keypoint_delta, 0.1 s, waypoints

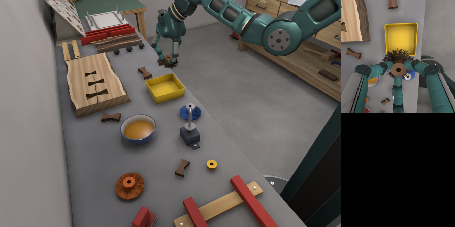R -25 389 717, -13 99 8, 98 14 -13, 26, tips 0 -22 153, 19 11 152, -17 10 152. Base. Camera 1430, -3 68 73, 100 4 0

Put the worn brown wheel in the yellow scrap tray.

R474511550541509485512498481t500517493i479486487m519490490 B500500500
